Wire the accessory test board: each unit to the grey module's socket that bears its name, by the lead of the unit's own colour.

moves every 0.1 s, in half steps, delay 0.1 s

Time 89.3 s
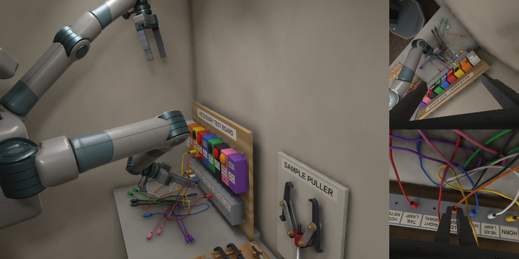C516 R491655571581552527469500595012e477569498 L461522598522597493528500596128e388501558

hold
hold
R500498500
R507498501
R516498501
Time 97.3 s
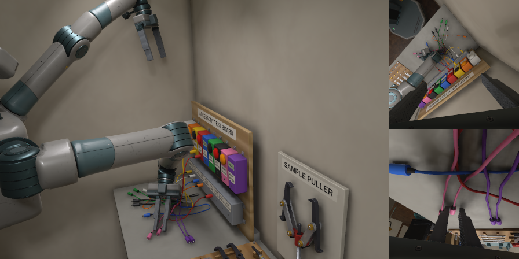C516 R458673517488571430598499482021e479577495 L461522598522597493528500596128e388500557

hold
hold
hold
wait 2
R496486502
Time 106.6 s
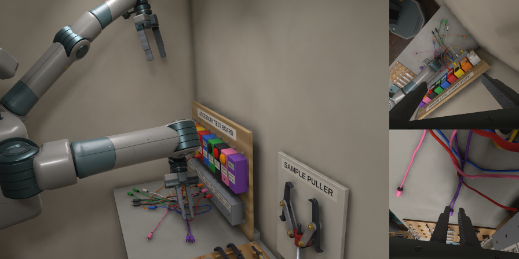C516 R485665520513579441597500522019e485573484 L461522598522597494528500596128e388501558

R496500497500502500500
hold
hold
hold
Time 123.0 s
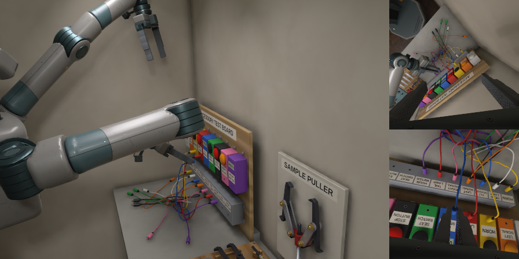C516 R492622558574561528465501594012e488555474 L461522598522597494528500596128e388501558

hold
R502496499
hold
hold
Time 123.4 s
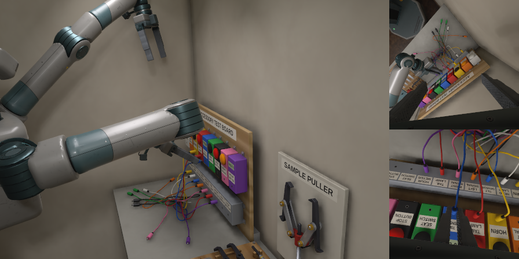C516 R496622559575561525468500595012e488555474 L461522598522597494528500596128e388501558

hold
hold
R500502500499498503500
R503504501497496508500
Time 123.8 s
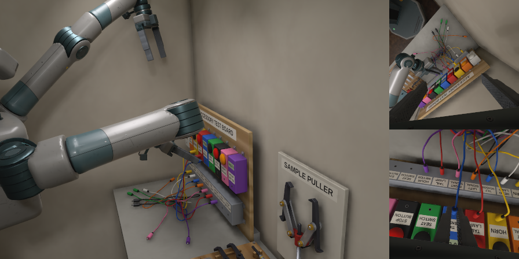C516 R496622559575561525468500595012e488555473 L461522598522597493528500596128e388501558

R505504502
R507502501
R513500503
R515500504
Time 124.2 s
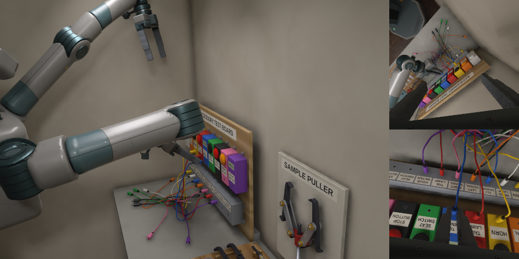C516 R497623559573564526466500594012e489555472 L461522598522597494528500596128e388501558

R519498506
R519498506
R522496509
R527498509
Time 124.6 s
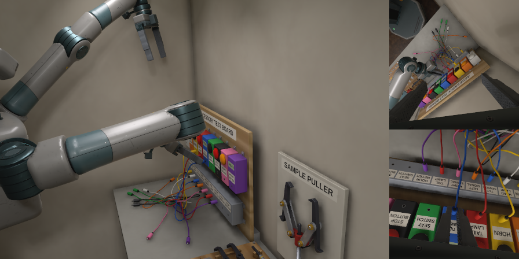C516 R500623560572564526466500594012e489555471 L461522598522597494528500596128e388501558

R524498508
R517498507
R505498502
R496498500
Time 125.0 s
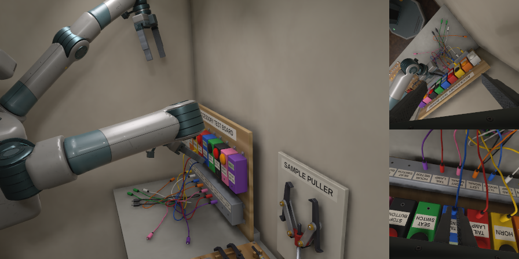C516 R501623560572565525466500594012e489556471 L461522598522597494528500596128e388501559

R495498498
hold
hold
hold
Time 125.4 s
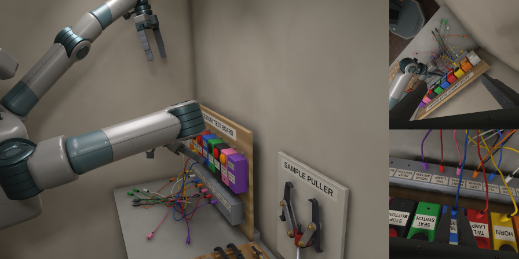C516 R501623560572564526466500594012e489556471 L462522598522597493528500596128e388501559

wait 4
R493498499
hold
hold
R497496499
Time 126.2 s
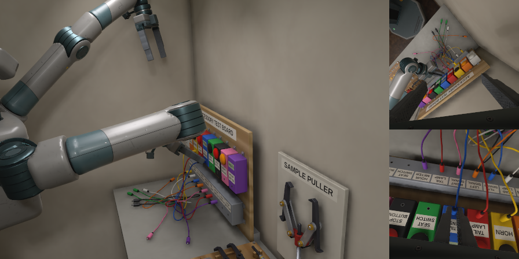C516 R501623560573563526466500594012e489556471 L462522598522597493528500596128e388501558

hold
hold
hold
R497498499
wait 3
R497498499500500500510
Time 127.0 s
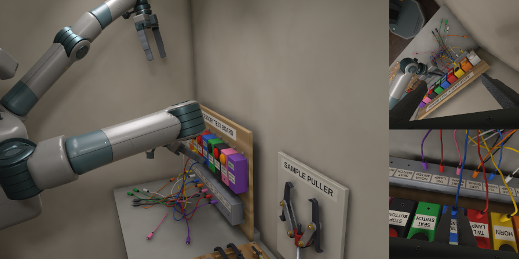C516 R501623560573564526466500594012e489556471 L461522598522597494528500596128e388501558

R497498499500500500507
hold
R492492497
R482482496
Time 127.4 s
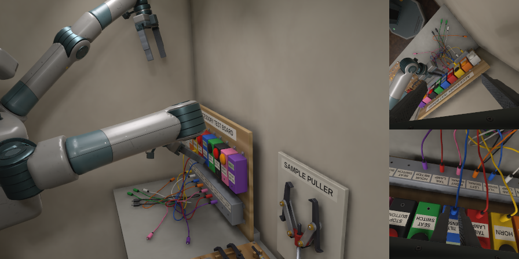C516 R501623560572564526466500594019e489556470 L461522598522597493528500596128e388501558

R468470494
R455462491500498500503
R438460497500490500500
R419464507498476501500
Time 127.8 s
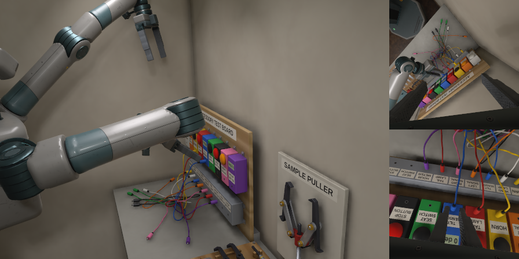C516 R495618559572564527465500594022e488552471 L461522598522597493528500596128e388501558

R403478526500460500500
R396498543500444500500
R399518557501434497500
R404532568503428496503
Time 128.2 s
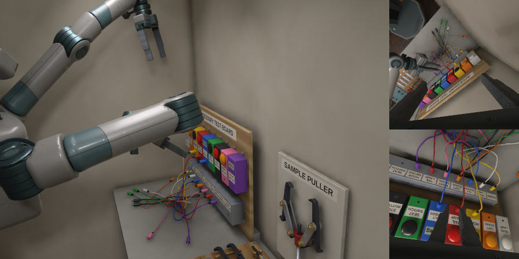C516 R479616565562564546440500580022e488550471 L461522598522597493528500596128e388501558

R409544572504426496500
R411552573505424497500
R412560571505422497500
R413566568505422497500e513554485
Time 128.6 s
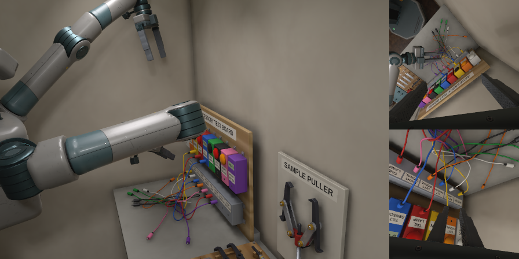C516 R464625577538561569412500548025e490558469 L461522598522597493528500596128e388501558

R417574566504424498500e507552496
R418582563504424500500e505550502
R421588562501422502500e501566511
R427590556500422500500e499566516
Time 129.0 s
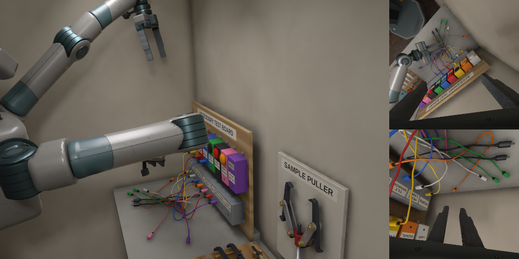C516 R450638588505560580400500506025e491566469 L461522598522597494528500596128e388501558

R435586553500424500500e488540539
R442582549501428502500e472492574
R450580547501430502500 Le504508512
R454580547503434501500
